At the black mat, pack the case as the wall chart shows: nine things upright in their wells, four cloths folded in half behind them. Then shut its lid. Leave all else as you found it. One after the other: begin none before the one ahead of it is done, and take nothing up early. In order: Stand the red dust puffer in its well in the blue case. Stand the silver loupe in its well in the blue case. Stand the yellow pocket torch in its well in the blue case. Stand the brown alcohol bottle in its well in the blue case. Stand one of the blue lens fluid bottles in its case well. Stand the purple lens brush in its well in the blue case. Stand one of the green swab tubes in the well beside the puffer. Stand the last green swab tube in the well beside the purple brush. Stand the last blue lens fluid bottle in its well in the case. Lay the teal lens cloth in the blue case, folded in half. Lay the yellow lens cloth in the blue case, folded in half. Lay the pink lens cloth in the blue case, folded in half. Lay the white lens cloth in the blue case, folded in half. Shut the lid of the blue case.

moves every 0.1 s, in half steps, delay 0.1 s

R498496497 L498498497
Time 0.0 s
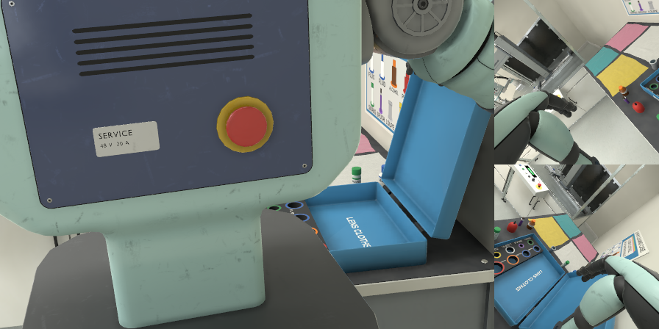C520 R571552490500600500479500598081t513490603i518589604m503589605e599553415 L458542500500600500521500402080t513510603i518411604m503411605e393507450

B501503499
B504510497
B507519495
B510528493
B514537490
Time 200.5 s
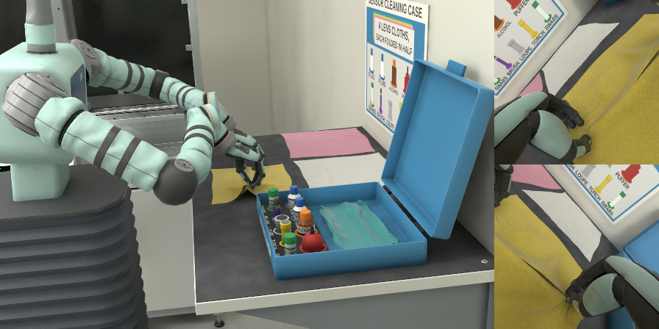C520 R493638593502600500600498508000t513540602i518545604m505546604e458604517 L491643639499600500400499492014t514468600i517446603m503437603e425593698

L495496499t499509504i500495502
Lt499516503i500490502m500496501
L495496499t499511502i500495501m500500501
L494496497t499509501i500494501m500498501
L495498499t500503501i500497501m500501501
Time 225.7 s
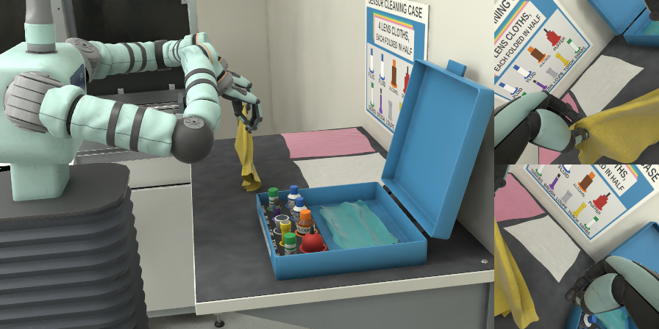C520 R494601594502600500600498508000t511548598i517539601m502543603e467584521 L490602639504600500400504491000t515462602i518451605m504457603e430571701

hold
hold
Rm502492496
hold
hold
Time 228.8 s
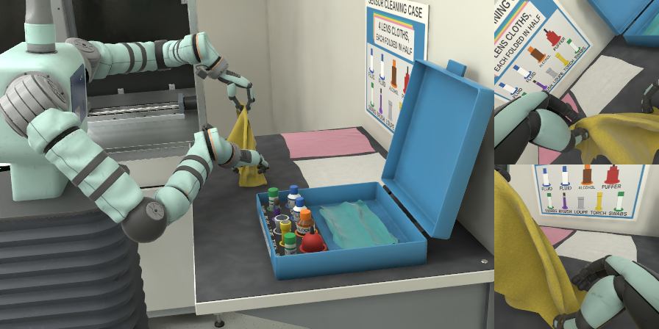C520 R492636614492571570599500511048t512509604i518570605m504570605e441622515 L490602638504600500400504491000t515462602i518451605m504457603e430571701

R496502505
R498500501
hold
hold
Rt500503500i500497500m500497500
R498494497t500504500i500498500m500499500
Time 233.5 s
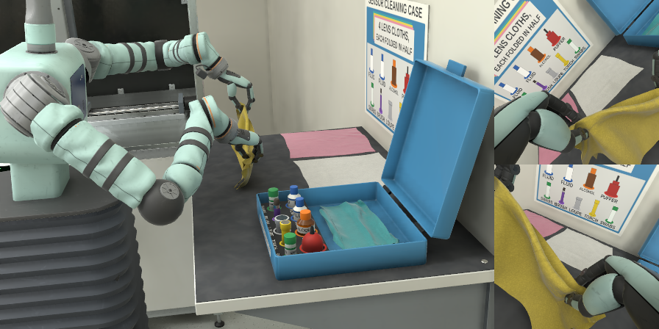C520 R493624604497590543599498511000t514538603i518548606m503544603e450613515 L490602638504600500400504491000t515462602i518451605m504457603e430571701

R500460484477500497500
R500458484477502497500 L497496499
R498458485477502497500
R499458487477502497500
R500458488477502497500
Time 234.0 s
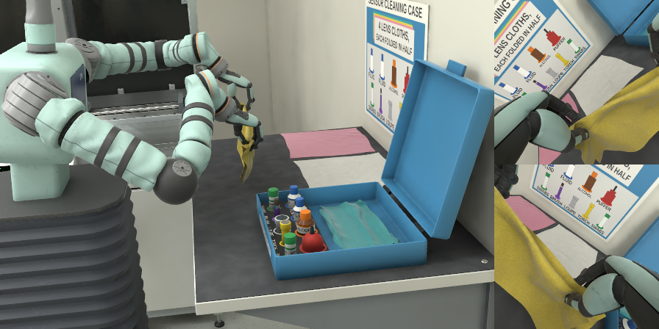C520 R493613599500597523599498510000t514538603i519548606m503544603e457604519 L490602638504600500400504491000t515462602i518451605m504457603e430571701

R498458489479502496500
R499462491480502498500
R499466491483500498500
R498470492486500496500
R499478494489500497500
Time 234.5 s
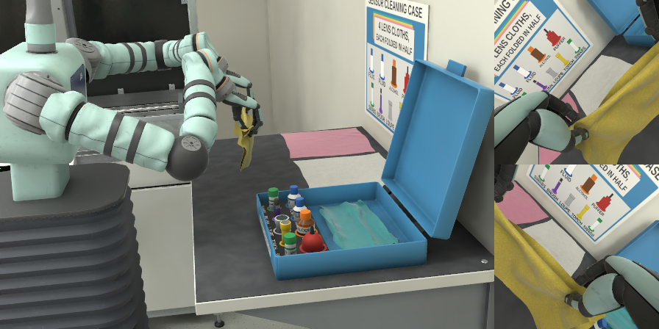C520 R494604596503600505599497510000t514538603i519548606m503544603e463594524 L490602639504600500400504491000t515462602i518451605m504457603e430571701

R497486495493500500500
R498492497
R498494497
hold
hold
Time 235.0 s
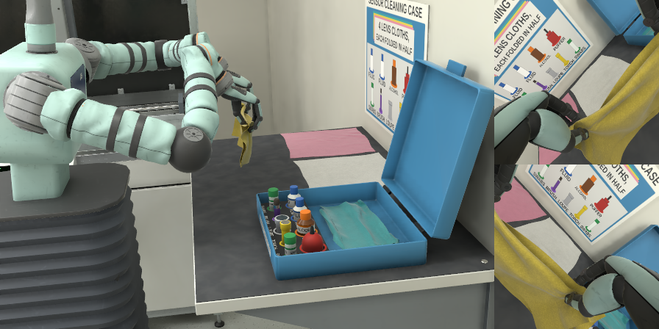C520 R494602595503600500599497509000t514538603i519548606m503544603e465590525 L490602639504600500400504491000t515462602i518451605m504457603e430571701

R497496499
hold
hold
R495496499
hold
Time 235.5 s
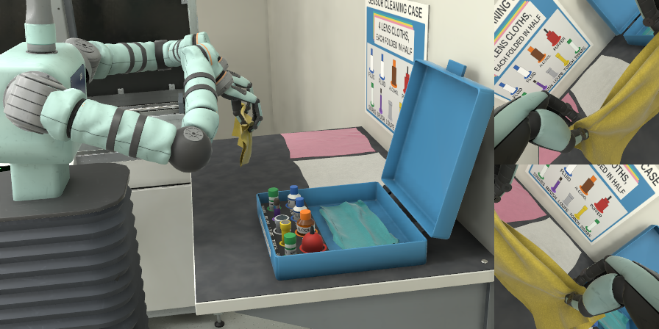C520 R494602595503600500599497509000t514538603i519548606m503544603e465590525 L490602639504600500400504491000t515462602i518451605m504457603e430571701

hold
hold
hold
hold
hold
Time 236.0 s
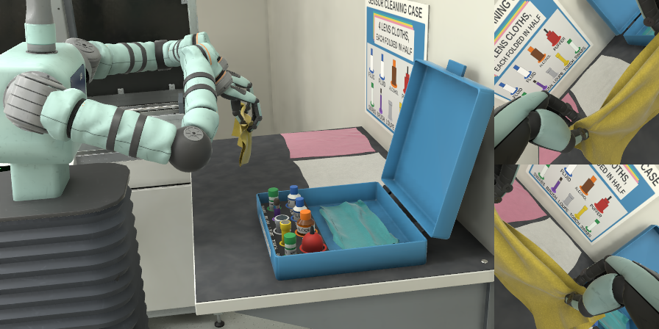C520 R494601595503600500599497510000t514538603i519548606m503544603e465590525 L490602639504600500400504491000t515462602i518451605m504457603e430571701

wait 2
R501496495 L501496495
R507494492 L507496492
R513494486 L513494486
R520492479 L517492478
R529490470 L527488471
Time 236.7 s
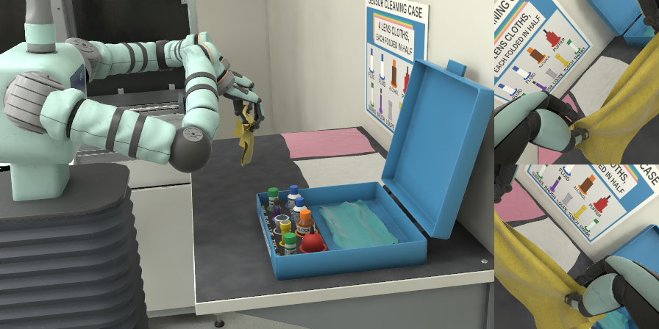C520 R496601594503600500600497509000t514538603i519548606m503544603e465590524 L492601637503600500400503491000t515462602i518451605m504457603e432571700

R534488464 L534486464
R540488461 L539486459499498498500
R543488459 L540486458
R541486460 L540486461
R539486463499500498500 L534488464
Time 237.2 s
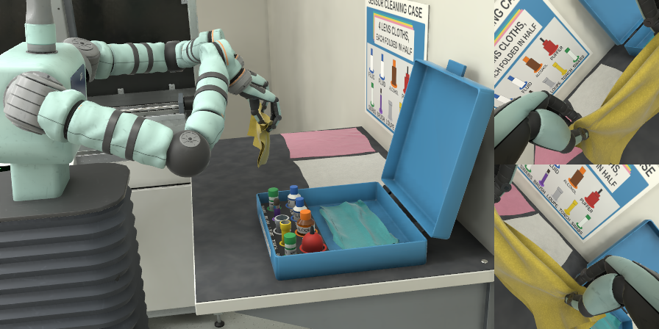C520 R506599584503600501599497510000t514538603i519548606m503544603e465589517 L502599628503600500401503490000t515462602i518451605m504457603e441571690

R530488471 L529488470
R522490478 L522490478
R514494485 L513492486
R507494492 L507494492
hold
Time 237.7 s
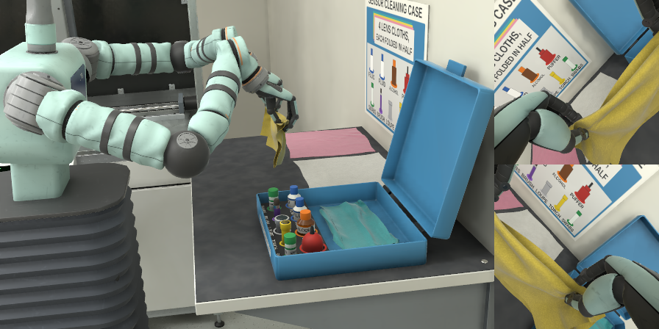C520 R515597577503600500599497510000t514538603i519548606m503544603e465588513 L510597620503600500401503490000t515462602i518451605m504457603e447570681

R499496498 L499496498
hold
hold
hold
B501498500
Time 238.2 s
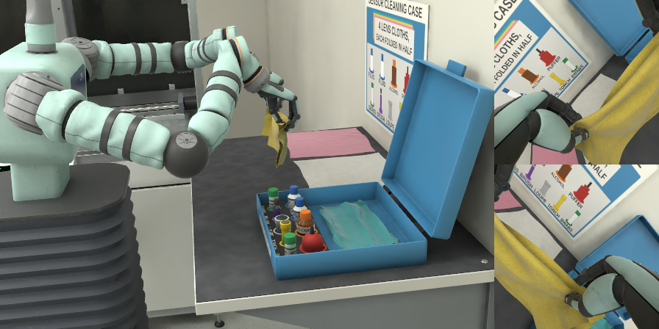C520 R515597577504600500599496510000t514538603i519548606m503544603e464588513 L511597620504600500401504490000t515462602i518451605m504457603e448570680

B503491500
B507480500
B511468501
B515459501
B517451500
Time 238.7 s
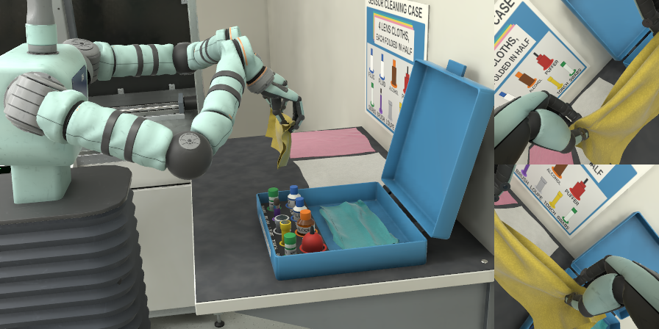C520 R518596570504600499599496510000t514538603i519548606m503544603e468588505 L514597613504600499401504490000t515462602i518451605m504457603e452570672

B519445500
B521441501
L494496501500498500500 B521440501
B520442500
R496496500 B520445500
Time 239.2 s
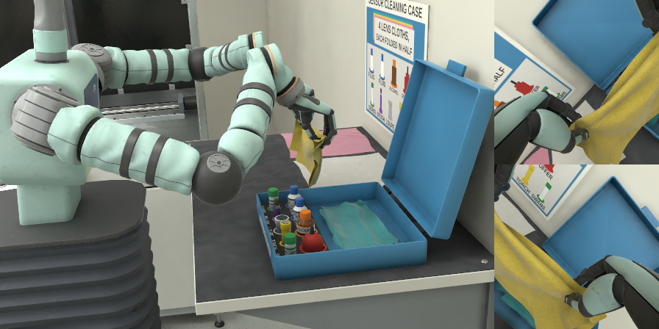C520 R533597540503600500599497510000t514538603i519548606m503544603e482588476 L528597583504600500401504489000t515462602i518451605m504457603e465570644

L497496502 B518450500
B515458500
B511468500
B507478500
B504489500
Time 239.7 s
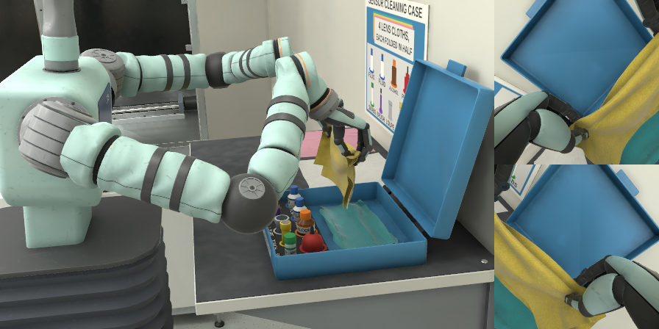C520 R545597515503600501599497510000t514538603i519548606m503544603e494588452 L540597558504600500401504489000t515462602i518451605m504457603e477570620

hold
hold
hold
hold
hold
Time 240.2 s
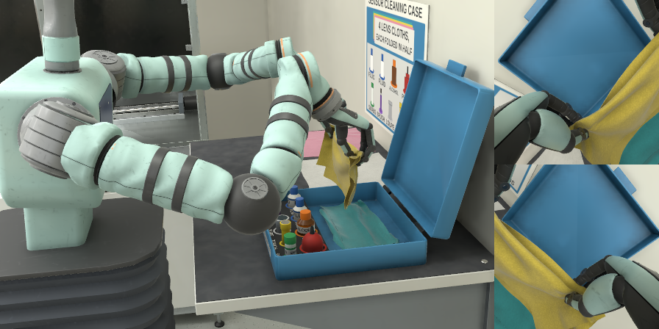C520 R545597514504600500599496510000t514538603i519548606m503544603e495588450 L540597557504600500401504489000t515462602i518451605m504457603e478570617

hold
hold
hold
hold
hold
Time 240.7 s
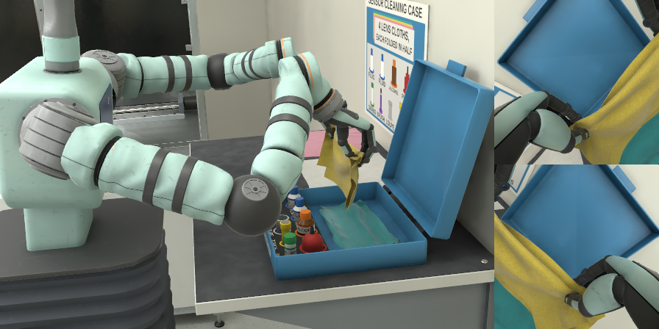C520 R546597513504600500599496510000t514538603i519548606m503544603e495588450 L541597556504600500401504489000t515462602i518451605m504457603e478570617

hold
R497498499 L497498499
R497502499 L497502499
R496506500 L496506500
R493508500 L493508500
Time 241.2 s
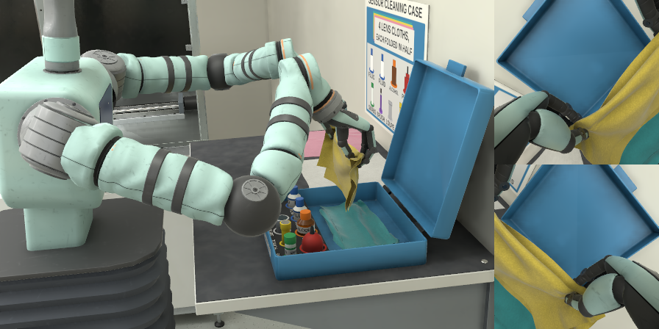C520 R546598513504600500599496510000t514538603i519548606m503544603e495588450 L541597556504600500401504489000t515462602i518451605m504457603e478570617

R493512500 L493512500
R493516500 L493518500
R493520500 L492520498
R492522498501500497500 L492522498
R492522498 L492522498501500497500
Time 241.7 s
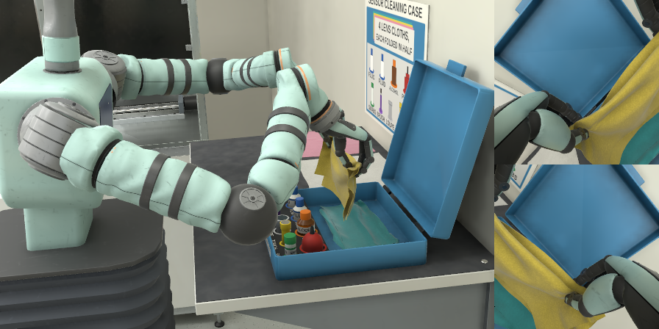C520 R544603513504600500599496510000t514538603i519548606m503544603e494591449 L539603556504600500401504489000t515462602i518451605m504457603e477573618

R493522500 L490522499
R491522501 L490522499
R491522501500498500500 L493522500
R493522500 L493522500
R495522499 L493524500
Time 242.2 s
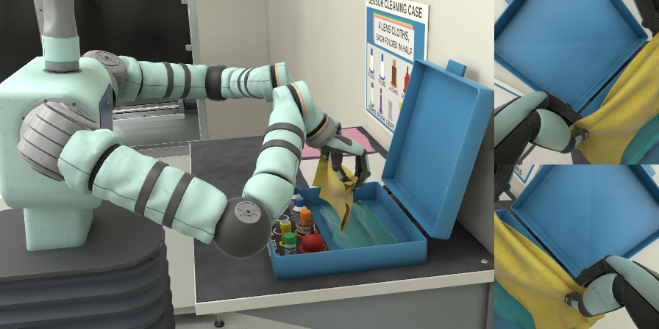C520 R543610513505600500599495511000t514538603i519548606m503544603e491596447 L538610556505600500401505489000t515462602i518451605m504457603e476577618

R497522499501500497500 L497524499501500497500
R502522499500500496500 L503522501
R507520500500500496500 L505520501501500497500
R510520501 L507520500501500495500
R508520502501500497500 L510520501
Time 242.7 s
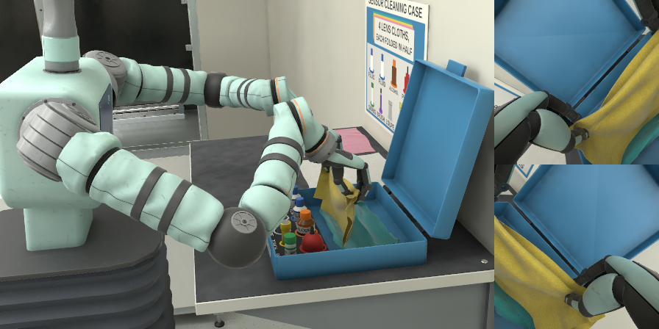C520 R544617513507600500599493511000t514538603i519548606m503544603e489599446 L539617556507600501401507489000t515462602i518451605m504457603e474582618

R508520502501500495500 L510520501500500496500
R509520499501500495500 L510520501500500496500
R509518499501500495500 L510518501500502496500
R510518501 L510518501500500496500
R512520500500500496500 L510520501501500495500
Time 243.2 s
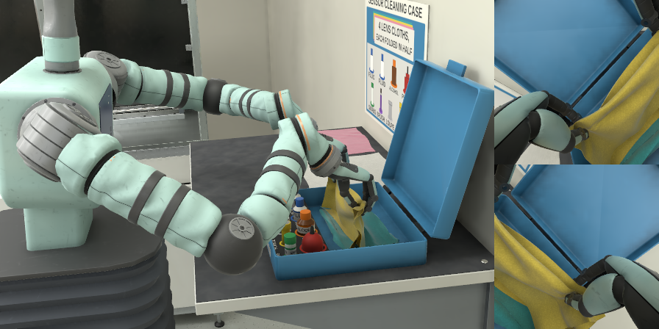C520 R547623514511599501599489511000t514538603i519548606m503544603e488602446 L542623557511599501401511490000t515462602i518451605m504457603e474586617

R512520500 L513520502i498523489
R513518502501500497500 L513518502500500496500
R513516502501500495500 L513516502500500496500t503472483
R512516500 L513518502500500496500
R513516502501500497500 L514518501500500496500
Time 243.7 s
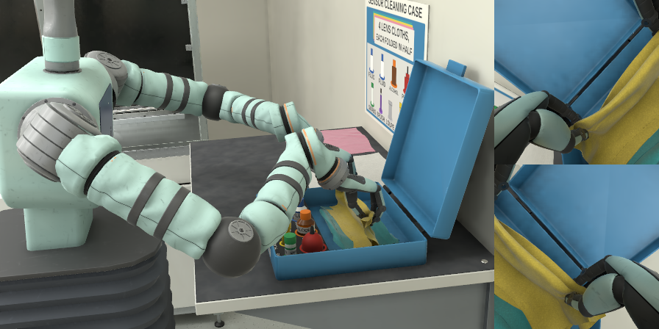C520 R552629514514599501598485510000t514538603i519548606m503544603e487603446 L546629557514599501402514490000t514462603i518452605m504457603e473589616

R514516501500500496500 L514516501m501507496
R514516501501500495500 L514514501502500496500
R514516501 L514516501501500495500
R514516501501500497500 L515516503
R514514504500500496500 L515514503500500496500
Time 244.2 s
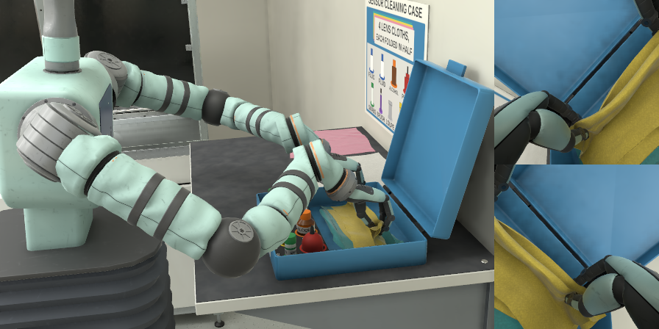C520 R556635515517598502598483510000t514538603i519548606m503544603e487604447 L551635558518598502402518490000t515462603i518452605m505457603e473592613

R513514502500500496500 L514512501
R513512502 L513512502501500497500
R510510501501500497500 L510510501501500497500
R507506500501500497500 L507506500
R504504500501500497500 L503504501499500498500
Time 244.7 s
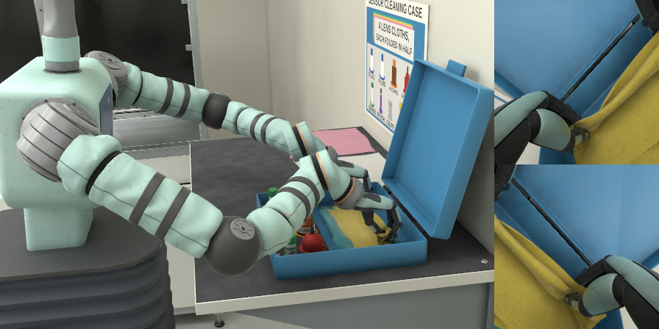C520 R560639515520598502597480510000t514538603i519548606m503544603e487604449 L556639558520598502403520490000t515462603i518452605m505457603e474593611

L500500500
L500498500
hold
hold
R497496499 L496494500
R495492499 L493492500
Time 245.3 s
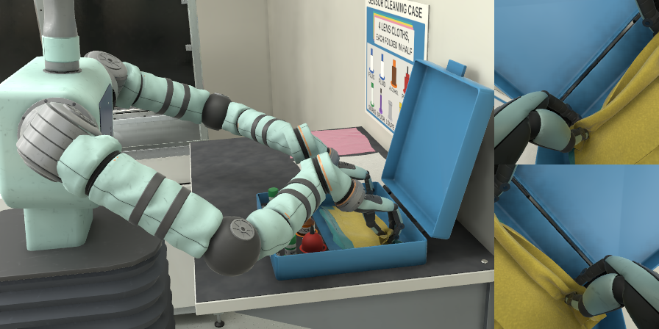C520 R561640515521598502597479510000t514538603i519548606m503544603e487605450 L556640558520598502403520490000t515462603i518452605m505457603e474594610

R488488500499500503500 L490488499501500502500
R485484497500500504500 L485484497500500504500
R482478497500500504500 L480478498500500504500
R477474497500500507500 L477474497499500505500
R475470496500500507500 L475470496500500507500e503482510
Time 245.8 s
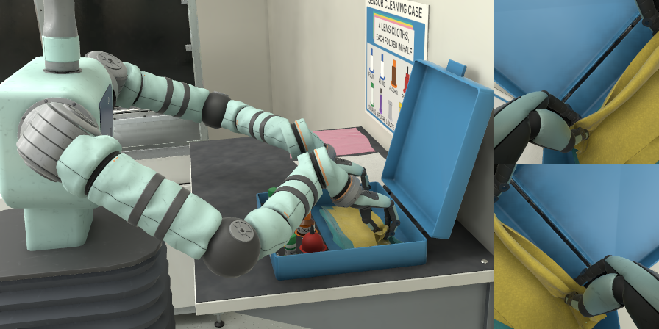C520 R558637515518598502598482510000t514538603i519548606m503544603e487605449 L553637558518598502402518490000t515462603i518452605m505457603e474593612

R474468494500500507500 L473468497500498507500
R472468495498500508500e506488494 L473468497500500507500
R470468497498500508500 L472468495501500509500
R473468497498500508500 L472468495501500509500
R475470496499500510500 L473468497498500508500
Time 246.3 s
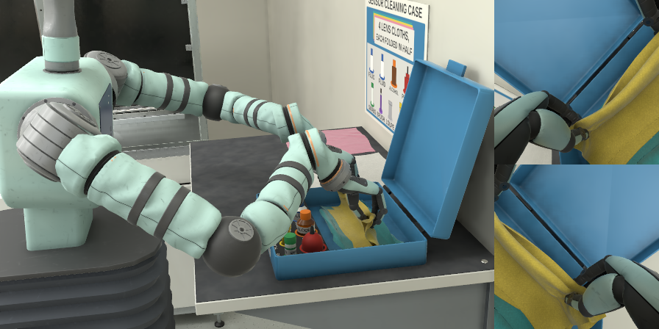C520 R551629514511599501599489511000t514538603i519548606m503544603e487603446 L546629557511599502401512489000t515462603i518452605m505457603e474589615

R472470495499500510500 L473468497499500510500
R470468497498500508500 L472470495499500510500
R472470495499500510500 L472470495499500510500
R473470497499500510500 L473470497501500509500
R473470497498500508500 L475470496501500509500
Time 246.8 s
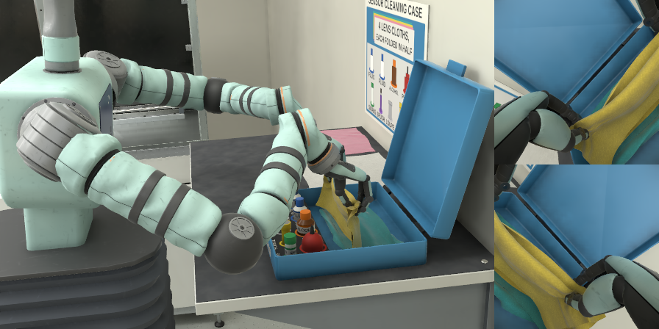C520 R543621513503600500599497511000t514538603i519548606m503544603e488601446 L539621556503600500401503490000t515462603i518452605m505457603e474585617

R476472498500500507500 L475472496499500510500
R480478498500500507500 L480478498
R485482497499500505500 L485482497500500504500
R488486500500500504500 L488486500500500504500
R493492500499500503500 L493490500
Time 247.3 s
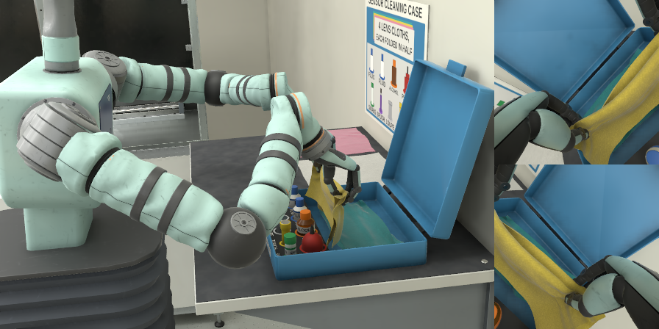C520 R538615512496600500599504511000t514538603i519548606m503544603e489599446 L533615555497600500401497489000t515462603i518452605m505457603e475580618

hold
R497496499
hold
hold
hold
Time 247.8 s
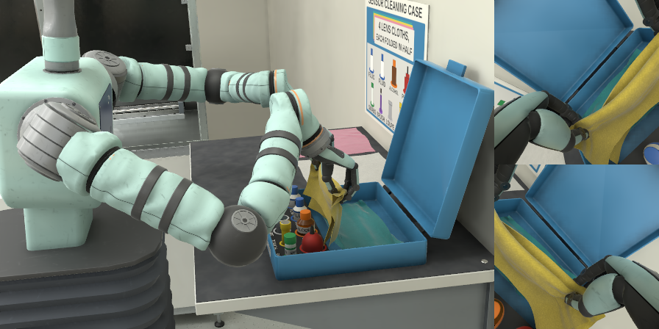C520 R537614512495600499599505511000t514538603i519548606m503544603e490599446 L532614555495600500401495489000t515462603i518452605m505457603e475579618

hold
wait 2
R497498499 L497498499498500501500
R498500501501500502500 L498502501
R498504501 L500506500
R500508500499500503500 L500508500501500502500
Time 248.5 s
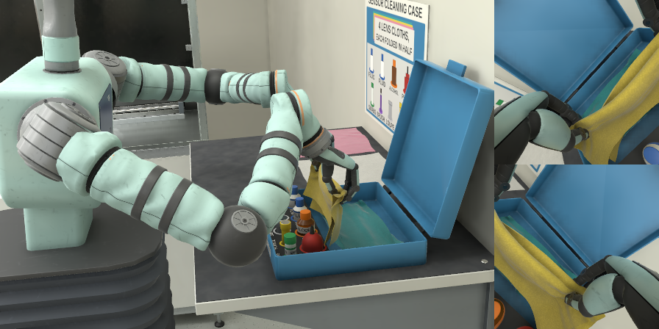C520 R537615512494600500599506511000t514538603i519548606m503544603e489599446 L532615555495600499401495490000t515462603i518452605m505457603e475580618

R502514499 L501512502500500504500
R503518501499500503500 L504518502
R505520501500500504500 L505520501498498504500
R507520500500500504500 L507520500499498505500
R509520499499502505500 L509520499499500505500
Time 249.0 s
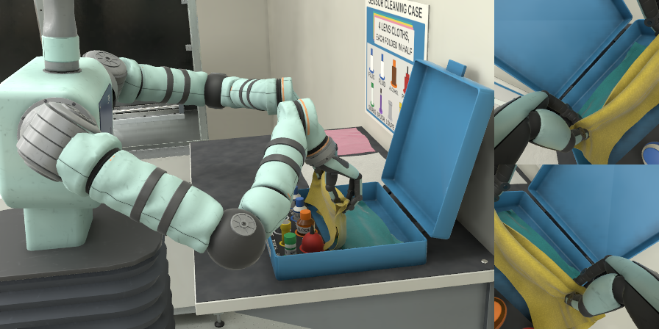C520 R538620513491600499599509511000t514538603i519548606m503544603e489600447 L534620556491600499401491489000t515462603i518452605m505457603e475582618

R510518501499502505500 L510520501499500505500
R512518500500500507500 L511518503500500507500
R513518502501500509500 L513518502501500509500
R514516501500500507500 L514516501498500508500
R517514502500500507500 L517516502498500508500
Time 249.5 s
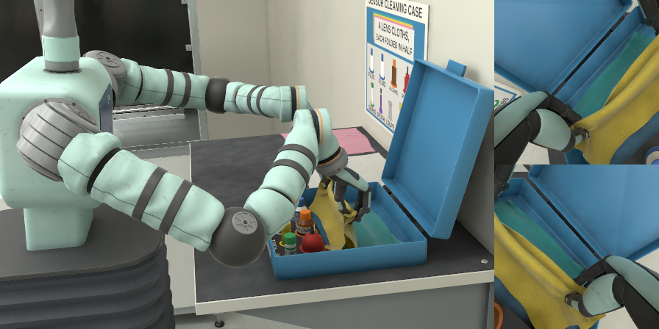C520 R542627513483599499598517510000t514538603i519548606m503544603e489601449 L537626556484599498402483489000t515462603i518452605m505457603e476584614

R517514502498500508500 L517516502500500507500
R517514502498500508500 L517514502500500507500
R517514502500500507500 L517514502500500507500
R517514502500500507500 L517512502500500507500
R518512503500500507500 L520512502500500507500
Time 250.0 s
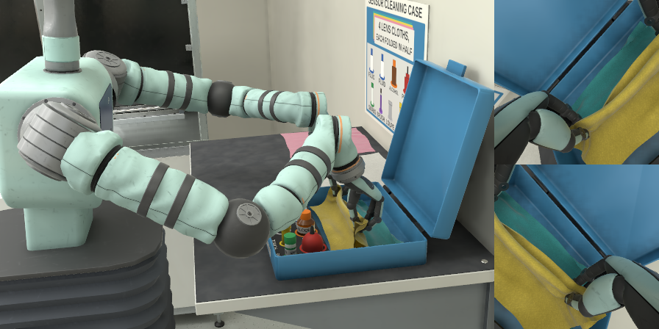C520 R547632513475597497596525510000t514538603i519548606m503544603e491599454 L543632557475597497404475489000t515462603i518452605m505457603e478586610

R520510502500500507500 L520512502500500507500
R519512501499500505500 L520512502499500505500
R518510503500500504500 L520510502499500505500
R520510502500500504500 L518510503499500505500
R520510502499500505500 L517510502499500505500
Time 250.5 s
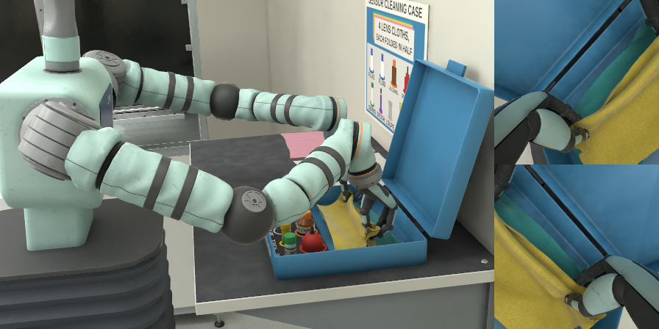C520 R553636514468595497594532510000t514538603i519548606m503544603e492597460 L549636557468595496406468489000t515462603i518452605m505457603e480586603

R517510502499500505500 L517510502500500504500
R514508501500500504500 L515510503500500504500
R512506500500500504500 L513506502500500504500
R509504499 L509504499
R505500501m501497499 L504502500501500502500
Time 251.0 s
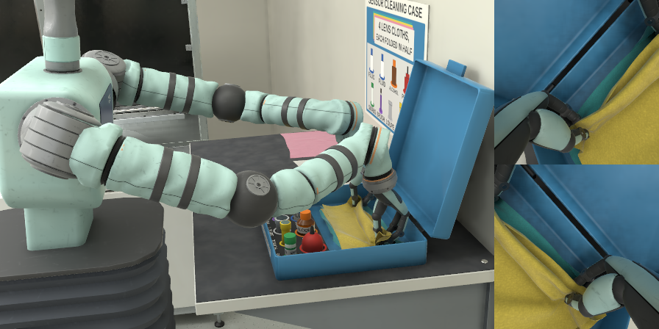C520 R558639514463593496592537510000t514538603i519548606m503544603e494593466 L554639558463593496408463490000t515462603i518452605m505457603e483585595

R501498502500500500500 L500500500
R497498499 L498496501
Ri498484493
R497496499
hold
hold
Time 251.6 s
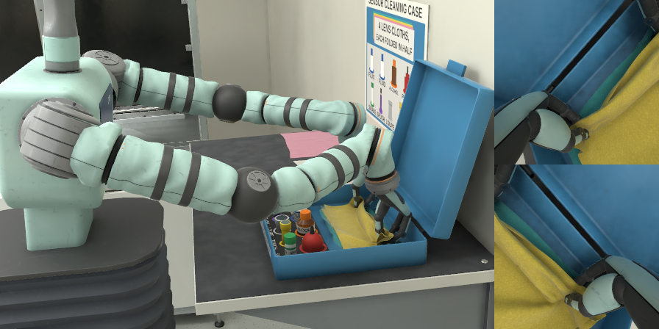C520 R559639515463593496592537510000t514538603i518548606m504544603e495592468 L554639558463593496408462490000t515462603i518452605m505457603e483585593

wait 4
R496494498t501513494i498485494m500498499 L496494500499500498500t502474485i498521490m499506497
R496492498500500496500t500505498i499492497m500501500 L496490500500502496500t500487494i499513495m499501499
R497490499499500491500t499490501i500503499m500509501 L497490499499502491500t498507500i499498499m499491501
R498490501502500487500t499486502i500507500m500511502 L499492498502500487500t498514502i499493500m499488502
R500492500504500484500t499484502i500508500m500512502 L500492500502500483500t498516502i500492500m499488502
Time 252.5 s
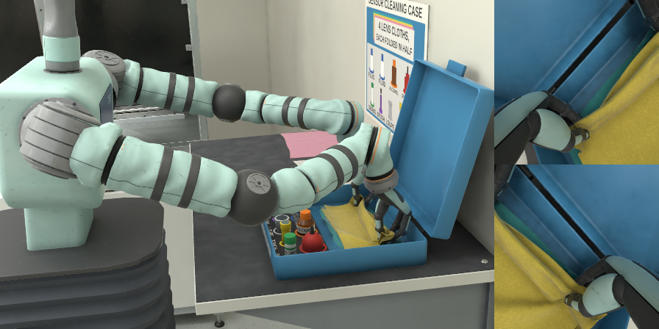C520 R559639515466594496593534510000t513537603i518548605m504545604e494592466 L554639558466594496406466491000t514463603i518452605m504455603e483585596

R503492501502500480500t500490501m500506501 L503492501501500478500
R504494500502500476500t500496500i500502500m500502500 L505494501502500476500t500505500i500498500m500498500
R505494501503500473500 L505494501504500475500
R507492500503500473500t500501500m500499500 L505492501503500473500t500499500m500501500
R507490500504500475500 L507490500503500473500
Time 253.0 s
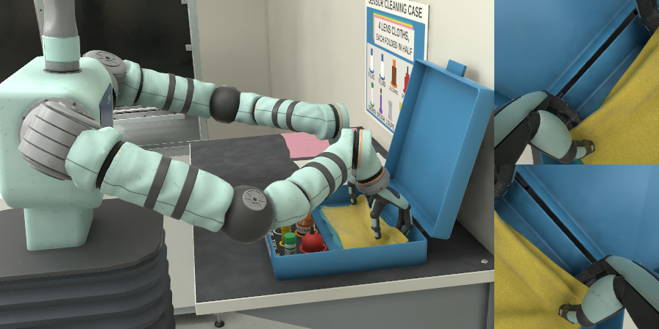C520 R562638515486599498598514510020t513523604i518555605m504556605e492597460 L557638558486599499402486490021t513477604i518444605m503444605e480588602

R505488501504500475500 L507488500502500476500
R503484501503500477500 L503486501501500478500
R500478500503500485500 L500478500501500486500
R497472499500500493500t500497500i500503500m500503500 L497470499502500492500t500503500i500497500m500497500
R495466499t500496500 L493464500
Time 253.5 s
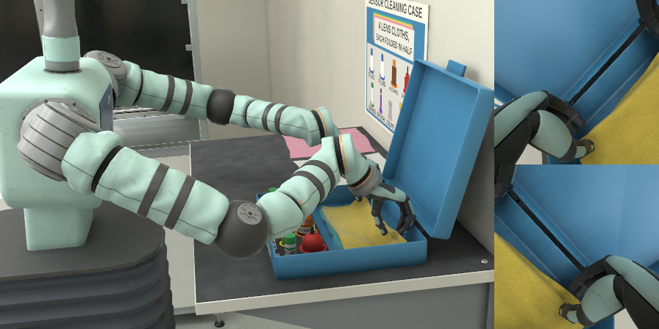C520 R564634515507600501599493510019t513524604i518555605m504555605e490600455 L559634559507600500401507490019t513477605i518445605m503445605e477590607

R490458499t500497500i500502500 L490458499i500498500e505478509
R486450499t500494500i500505500m500506500 L486452499498500501500t500506500i500495500m500495500
R483448498499500503500m500505500e510480494 L483450498499500503500t500505500
R487466498i500504500 L487466498m500496500
hold
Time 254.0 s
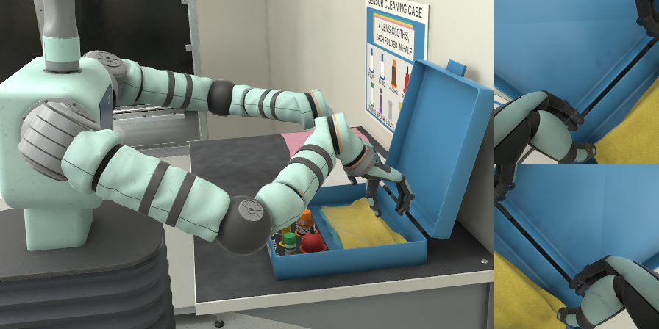C520 R562623515507600501599492510031t513518604i518561605m504561605e492597453 L557623558508600500401508490030t512482605i518439605m503439605e478584610

hold
hold
L497496499
hold
B500502500
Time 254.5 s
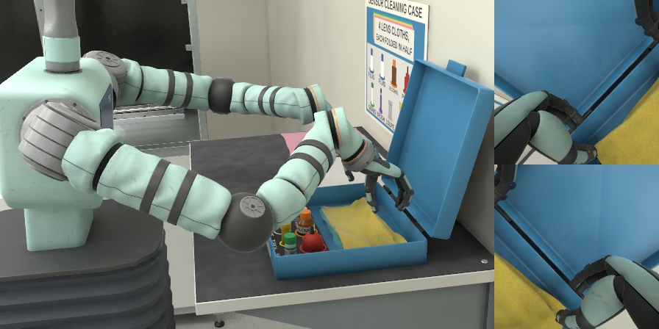C520 R561622515507600500599493510034t512516604i518562605m504563605e492596453 L556622558507600501401507490034t512484605i518438605m503437605e478584610

B501507500
B501515501
R499496505500500500500 L499498505498500501500 B501524502
B502533503
B503540503
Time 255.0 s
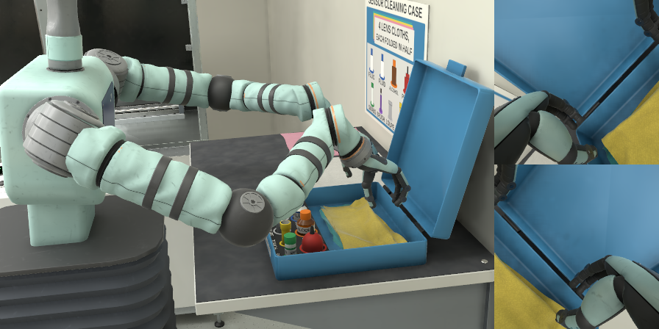C520 R561622523507600501599493511034t512516604i518562605m504563605e492596460 L556622566507600501401507489034t512484605i518438605m503437605e478584617

B503546503
B504552504
B504558505
B504562505
R496496505 B504565505
